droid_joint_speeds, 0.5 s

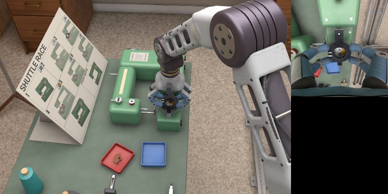R joints 57 40 97 0 43 123, 603 -495 94, 0 -1 -100, -100 -1 0, 45, tips 18 -31 133, 18 30 131, -18 30 131, -18 -30 131. Torso joints 410. Base. Camera 550 275 999, 11 -65 -75, -99 -12 -4

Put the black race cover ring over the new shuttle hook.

[0.00, 0.04, 0.01, 0.00, -0.05, 0.00, 0.76, 0.000, 0.000, 0.000, 0.000, 0.000, 0.000, 0.000, 0.000, 0.000, 0.000, 0.000, 0.000, 0.000, 0.000, 0.000, 0.000]
